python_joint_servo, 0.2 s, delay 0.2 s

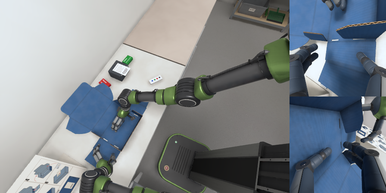R joints -14 28 40 21 -63 -80, 593 60 46, 8 86 -51, 4 50 86, 26, tips 0 -23 145, 12 21 146, -12 21 146. L joints 13 12 69 21 -92 -36, 580 207 53, 53 -52 -67, -77 3 -63, 91, tips 0 54 145, 12 -54 147, -12 -54 146. Torso joints 805. Base. Camera 323 132 903, 21 -37 -91, -90 -43 -4
right.servo_j([-0.245, 0.487, 0.699, 0.363, -1.092, -1.395])
right.gripper.move(0.026)
right.move_thumb(0.000, -0.023, 0.145)
right.move_index(0.012, 0.021, 0.146)
right.move_middle(-0.012, 0.021, 0.146)
left.servo_j([0.228, 0.208, 1.206, 0.361, -1.599, -0.631])
left.gripper.move(0.091)
left.move_thumb(0.000, 0.054, 0.145)
left.move_index(0.012, -0.054, 0.147)
left.move_middle(-0.012, -0.054, 0.146)
torso.move(0.805)
base.move(0.000, 0.000, 0.000)

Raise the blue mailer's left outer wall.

right.servo_j([-0.270, 0.515, 0.600, 0.298, -1.028, -1.365])
right.move_middle(-0.012, 0.020, 0.146)
left.servo_j([0.224, 0.171, 1.234, 0.363, -1.576, -0.625])
left.gripper.move(0.109)
left.move_thumb(0.000, 0.072, 0.142)
left.move_index(0.012, -0.054, 0.146)
torso.move(0.804)
